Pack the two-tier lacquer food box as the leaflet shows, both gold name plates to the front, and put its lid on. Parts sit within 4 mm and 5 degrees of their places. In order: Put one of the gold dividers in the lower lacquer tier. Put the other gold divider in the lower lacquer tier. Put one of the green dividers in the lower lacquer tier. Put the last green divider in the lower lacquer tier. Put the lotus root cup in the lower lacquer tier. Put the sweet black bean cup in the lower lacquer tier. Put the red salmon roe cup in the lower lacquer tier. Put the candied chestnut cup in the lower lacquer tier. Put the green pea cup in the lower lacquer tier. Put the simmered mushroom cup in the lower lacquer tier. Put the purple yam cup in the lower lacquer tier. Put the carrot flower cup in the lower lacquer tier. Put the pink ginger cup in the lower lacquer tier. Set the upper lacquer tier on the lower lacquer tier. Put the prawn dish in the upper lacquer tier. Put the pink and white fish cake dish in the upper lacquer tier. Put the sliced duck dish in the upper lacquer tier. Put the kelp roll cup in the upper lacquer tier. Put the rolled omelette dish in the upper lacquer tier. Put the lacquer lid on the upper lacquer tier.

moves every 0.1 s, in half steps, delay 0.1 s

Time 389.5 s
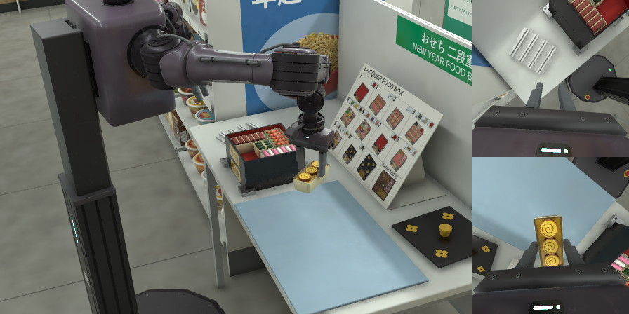C530 R539711590501600499415501552052e527612524 L464705704529595485456500410031e373618722

R449486558501468502500
R451486557500468500500
R449486560500466500500
R449486560500468500500e518490564
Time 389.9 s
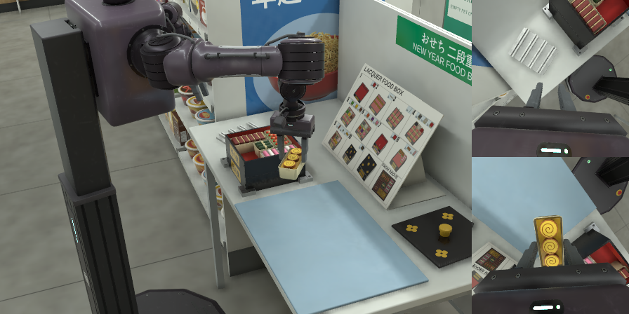C530 R528708604500600500404500529052e531611536 L464706704529595485456500410031e373618722

R449490558502468499500e514490565
R449494558502468499500e511496568
R451498557501468502500e507498575
R451498559501468502500
